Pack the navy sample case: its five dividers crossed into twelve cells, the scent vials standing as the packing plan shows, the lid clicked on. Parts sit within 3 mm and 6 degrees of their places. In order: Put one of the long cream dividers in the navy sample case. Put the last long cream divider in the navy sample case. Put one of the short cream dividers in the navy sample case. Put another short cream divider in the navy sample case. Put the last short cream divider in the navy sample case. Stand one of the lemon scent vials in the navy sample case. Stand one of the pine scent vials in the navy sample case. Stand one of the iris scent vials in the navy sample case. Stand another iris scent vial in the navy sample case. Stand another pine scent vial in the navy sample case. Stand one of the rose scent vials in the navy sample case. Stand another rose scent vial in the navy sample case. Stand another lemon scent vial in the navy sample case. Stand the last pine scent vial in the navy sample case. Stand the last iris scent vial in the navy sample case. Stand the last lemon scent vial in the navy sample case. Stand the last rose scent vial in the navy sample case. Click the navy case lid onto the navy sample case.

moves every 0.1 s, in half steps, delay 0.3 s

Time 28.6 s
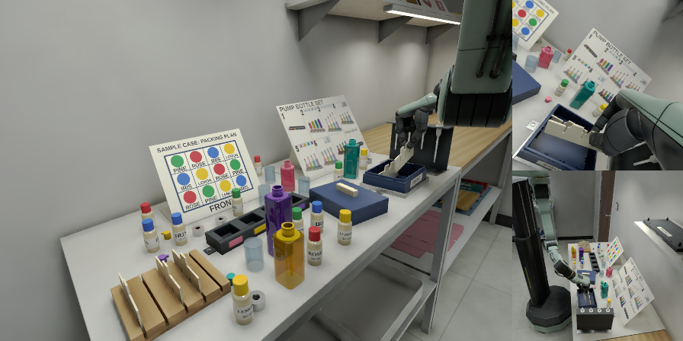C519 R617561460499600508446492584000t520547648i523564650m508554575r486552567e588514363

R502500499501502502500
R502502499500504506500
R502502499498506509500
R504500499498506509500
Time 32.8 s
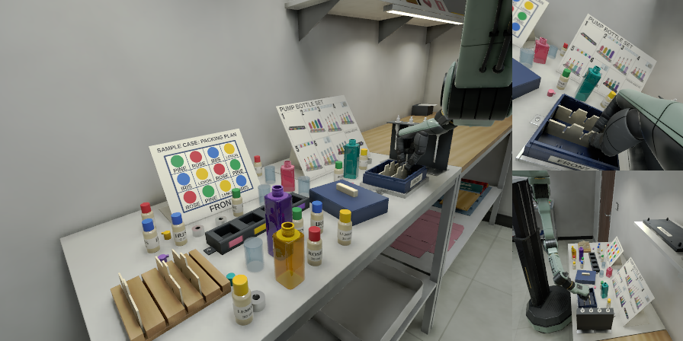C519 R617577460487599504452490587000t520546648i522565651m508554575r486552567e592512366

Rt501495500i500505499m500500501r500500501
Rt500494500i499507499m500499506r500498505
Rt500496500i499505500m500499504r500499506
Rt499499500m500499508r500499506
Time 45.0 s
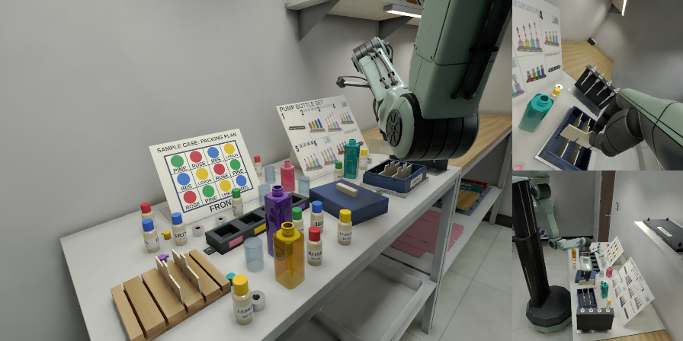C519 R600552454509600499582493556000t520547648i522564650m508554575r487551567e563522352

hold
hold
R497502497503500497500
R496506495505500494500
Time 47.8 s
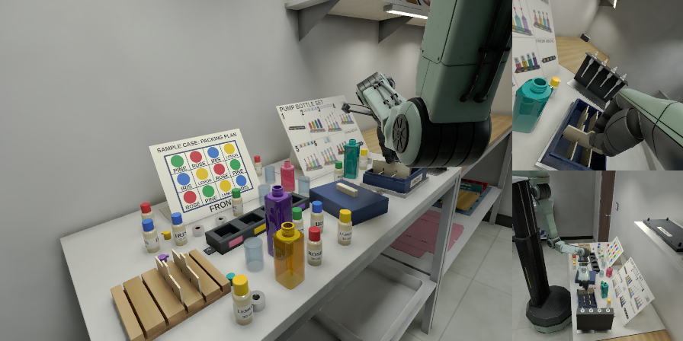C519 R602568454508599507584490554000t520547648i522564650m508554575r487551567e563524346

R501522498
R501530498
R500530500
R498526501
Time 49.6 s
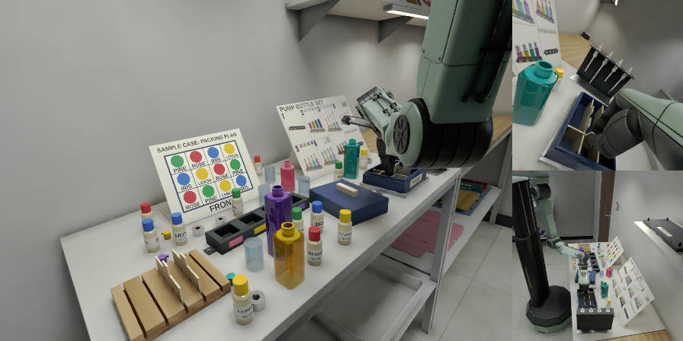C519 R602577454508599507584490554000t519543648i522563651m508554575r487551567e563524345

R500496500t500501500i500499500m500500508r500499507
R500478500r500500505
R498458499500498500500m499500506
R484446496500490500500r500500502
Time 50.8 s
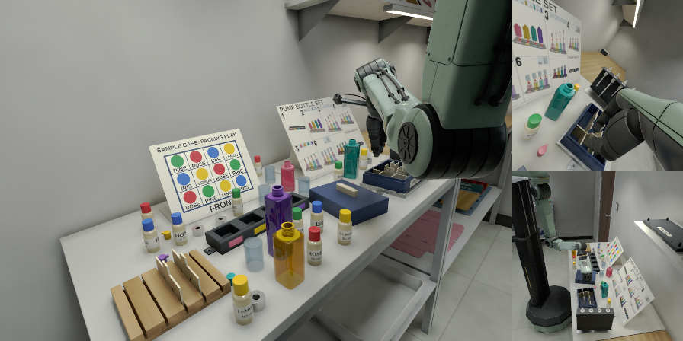C519 R586559450504600507563492577003t519541648i521572650m508552589r487549579e561525336

R434486482497462503500
R434488482497462503500
R437488483497462503500
R437488483497462503500
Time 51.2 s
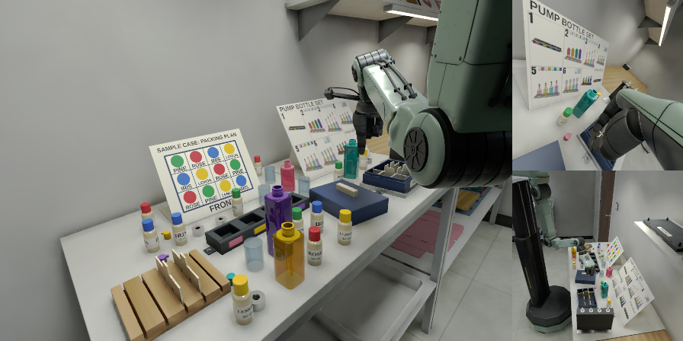C519 R572555446501600506539495592003t519541648i521572650m508552590r487549579e560526331

R436488481497462503500
R436490480497462503500
R435490478497462503500
R435490478497462503500
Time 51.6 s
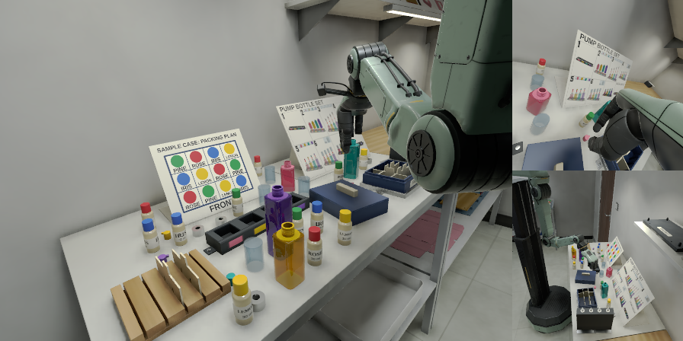C519 R558552442499600503511497599003t519541648i521572650m508552590r487549579e560526328

R434492476497462503500
R434492474497462503500
R435494469496462501500
R434496467498462501500
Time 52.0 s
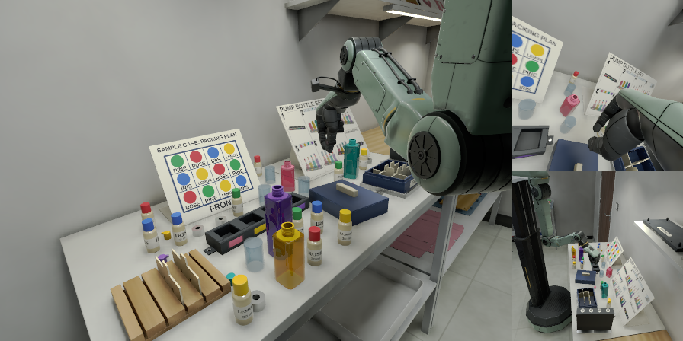C519 R544550436497600501482499598003t519541648i521572650m508552590r487549579e560526328

R435496465499462502500
R435496463497462503500
R434496461496462501500
R436498459498462501500
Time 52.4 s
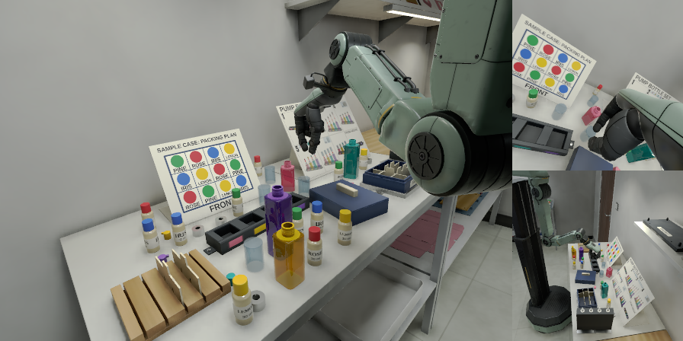C519 R529548429498600499454500589003t519541648i521572650m508552590r487549579e560526328

R435500457499462502500
R436500454499462502500
R435500450499462502500
R435502448499462502500
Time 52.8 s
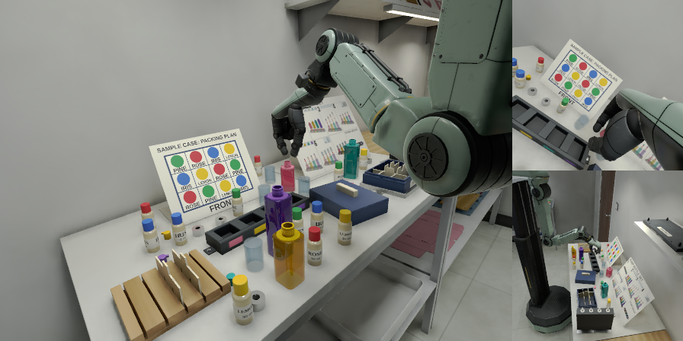C519 R515547421498600497431501572003t519541648i521572650m508552590r487549579e559526328

R436504446499462502500
R437506444499462502500
R438506439501462502500
R439506437501462502500
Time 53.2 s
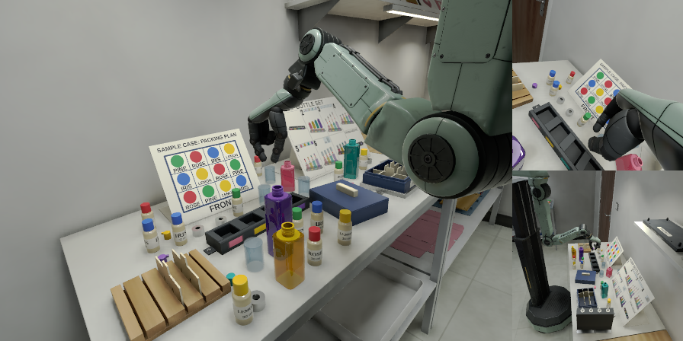C519 R501547409499600497413500549003t519541648i521572650m508552590r487549579e559526328

R439508435499462504500
R440510432499462504500
R441512428499462504500
R442514425499462504500
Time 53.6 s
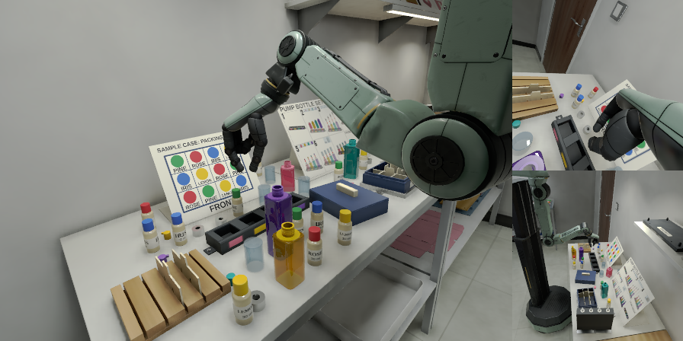C519 R487548396499600498403500522003t519541648i521572650m508552590r487549579e558526328

R442514425499464504500
R442516423499464504500
R444520423499462504500
R443526421499462504500
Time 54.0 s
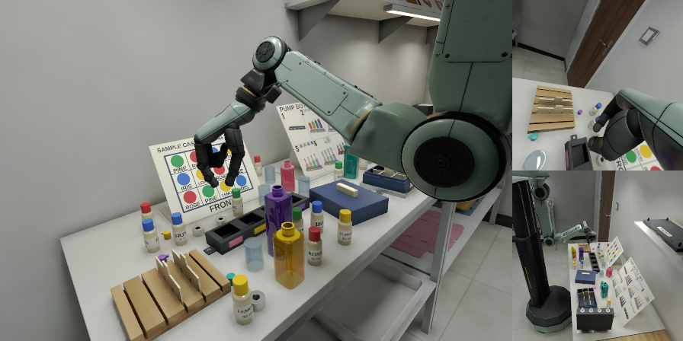C519 R473551378497600498401497490003t519541648i521572650m508552590r487549579e558526328

R443532421497462505500
R447542426497466505500
R452550437499470504500
R469552459499482504500
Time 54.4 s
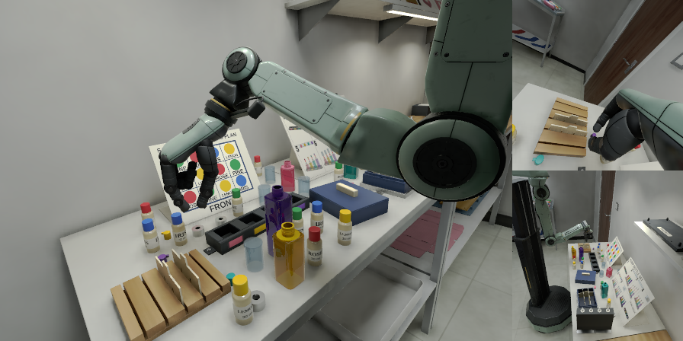C519 R462556363496600498406496465003t519541648i521572650m508552590r487549579e555526329

R487548483499494502500
R496530495499498502500
R500510500499500502500
hold
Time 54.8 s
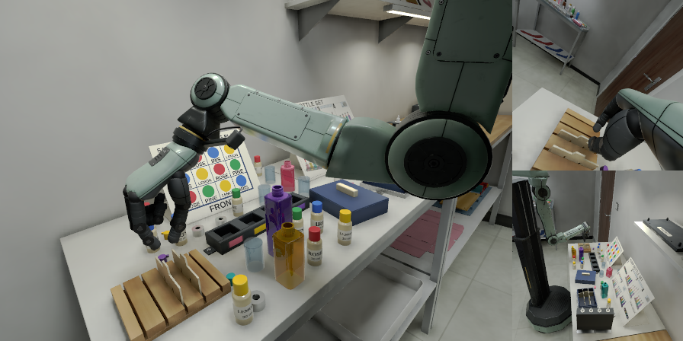C519 R453568351495600497414494449003t519541648i521572650m508552590r487549579e552525329

R500500500
R499502498
R497512497
R497524497
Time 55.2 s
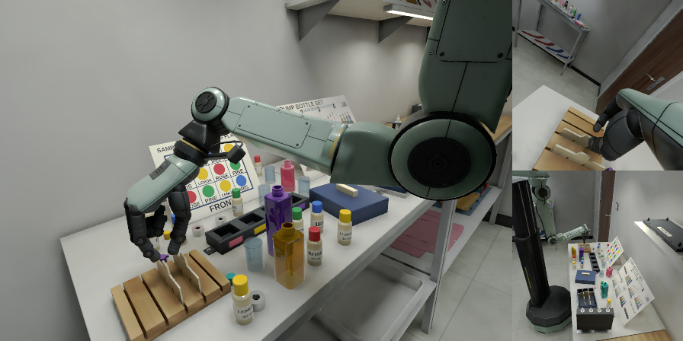C519 R453569351494600496414493449003t519541648i521572650m508552590r487549579e553525329

R497530497
R499528498
R500516500
hold
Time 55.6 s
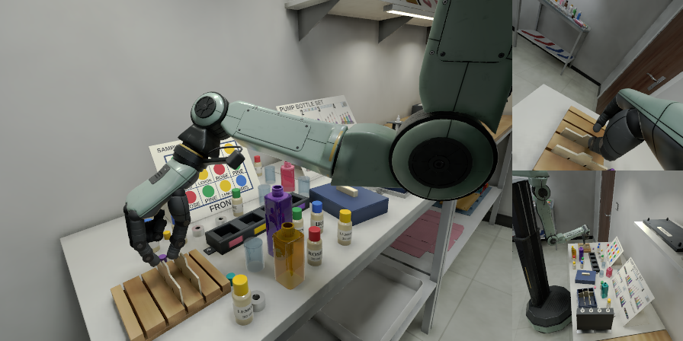C519 R453573351494600496414493449003t519541648i521572650m508552590r487549579e553525329

R500500500
hold
Ri500499500
Rt500504500i500496500
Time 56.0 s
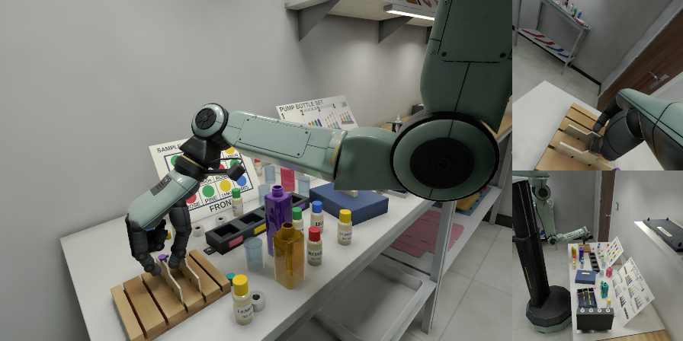C519 R453576350494600496414493449003t519541648i521572650m508552590r487549579e553525329

hold
R500500500499500498500i500496500
Rt500503500i500496500
Rt500503500i500496500
Rt500503500i501495500
Rt500499500i500498500
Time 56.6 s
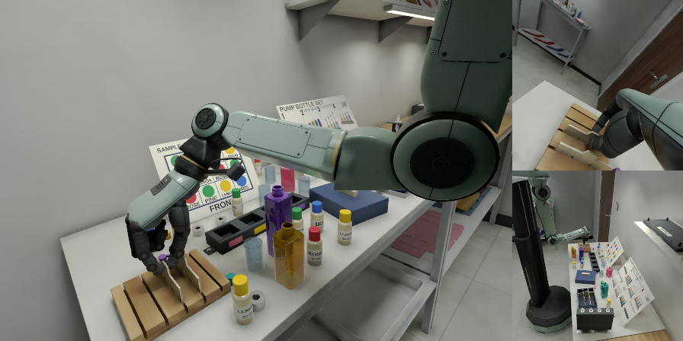C519 R453576350495600496414493449000t519544648i522568650m508552590r487549579e553525329

Rt501503499i501496498m500500499r500500499
Rt501508498i501493497m500500496r500500497
R500496500t501511497i501492497r500500496
R500478500t501509497m500500496
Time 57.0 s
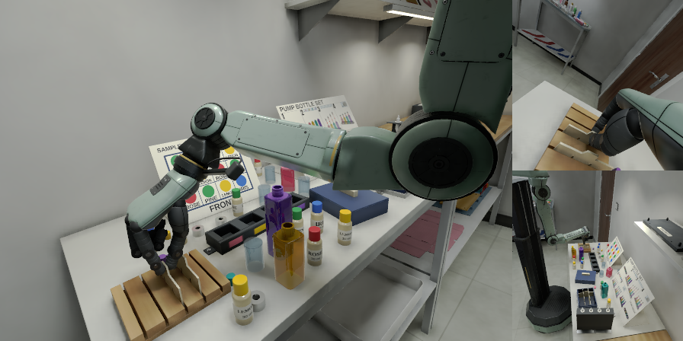C519 R453576350495600496414493449000t519545649i522564650m508552589r487549579e553525329

R500458500t501509497i502490497m500500496r500500497
R500446500m500500496r500500497
R502438501500502500500m500500496r500500497
R509428516500510500500m500500496r500501497
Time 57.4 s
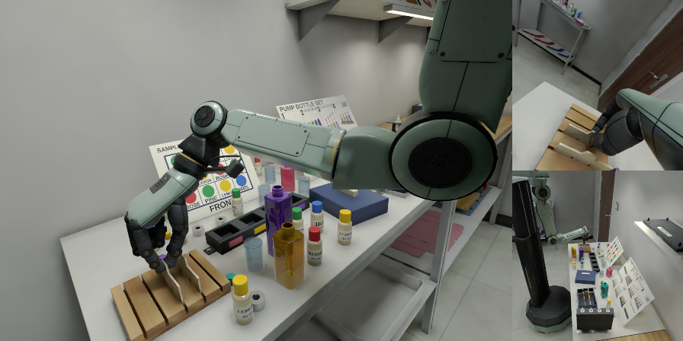C519 R453571350495600496414493449000t520547648i522564650m508552584r487549575e553525329

R520424532499520498500
R536432550499528496500m500500497r500501497
R550444562501534496500
R556456569501538496500m500501498r500501497
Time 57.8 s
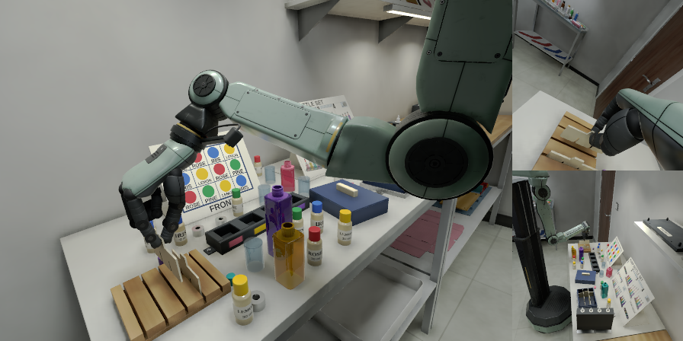C519 R454557353494600497412493454000t520547648i523564650m508553579r487549571e552525330

R559466572501538496500
R559474572501538496500
R559478572501538496500
R561480572501538496500
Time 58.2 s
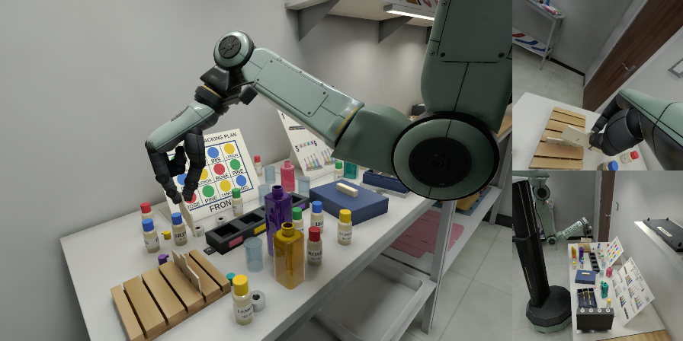C519 R467545369495600498402495482000t520547648i523564650m508553576r487551568e556526329

R563482573501538496500
R565484570501538496500
R566486568501538496500
R565486564501538496500
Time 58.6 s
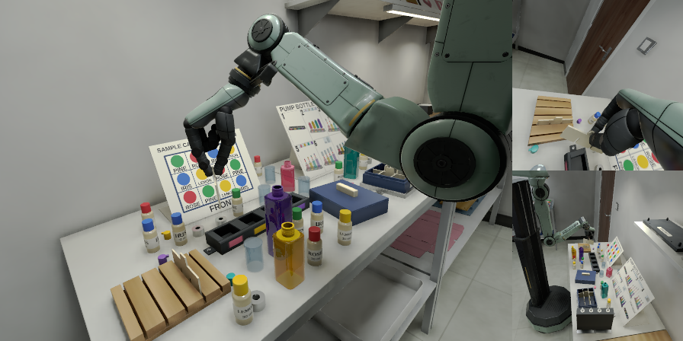C519 R478540382496600499400496507000t520547648i523564650m508554576r487551568e558526328

R564488562501540496500
R566490560501540496500
R568494559501538496500
R568496555501538498500
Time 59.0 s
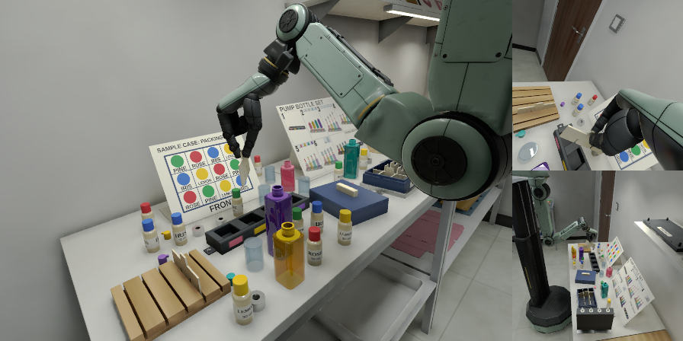C519 R492537397498600499407498536000t520547648i523564650m508554576r487551568e559526328

R570496552501538498500
R571496550501538498500
R569498548501538498500
R570502546503538497500
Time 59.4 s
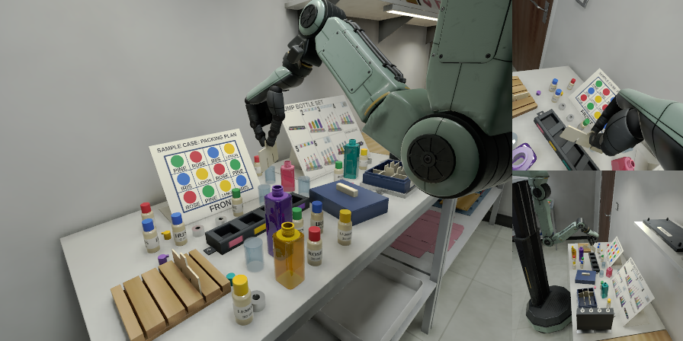C519 R507535409498600499421499561000t520547648i523564650m508554576r487551568e559526328

R571502542503538497500
R570504540501540498500
R570504540503540497500
R572506537503538497500
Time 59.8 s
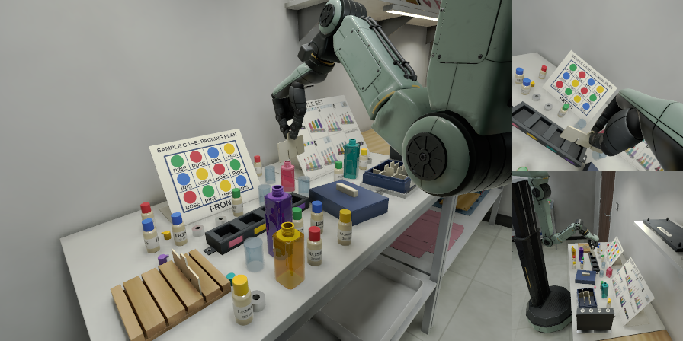C519 R525535421499600500444499583000t520547648i523564650m508554576r487551568e559526328

R571506535503538497500t502509497r500501500
R571506535503538497500
R570508533503538497500
R570508533503538497500
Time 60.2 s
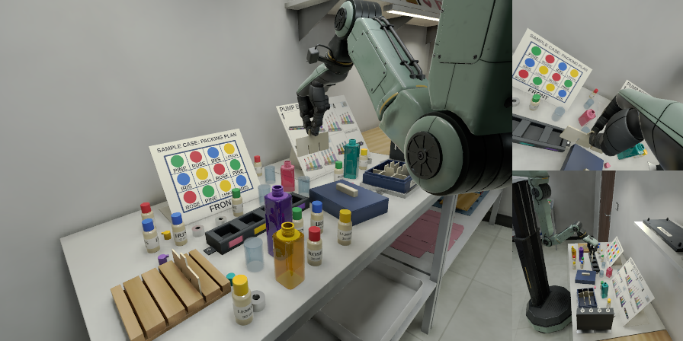C519 R540535429500600502471498596000t520547648i523564650m508554576r487551567e560526329

R570508533503538497500
R570508533503538497500
R570510533501540496500
R570510533501540496500
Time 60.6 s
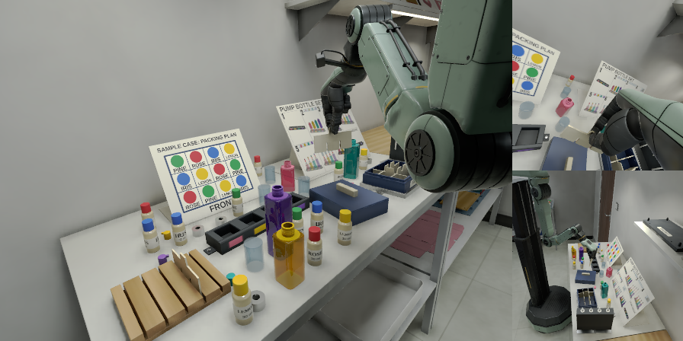C519 R554537436501600503496497600000t520547648i523564650m508554576r487552567e560526331

R570508533503538495500
R570510533503538495500
R570510533503538495500
R570510533501538496500
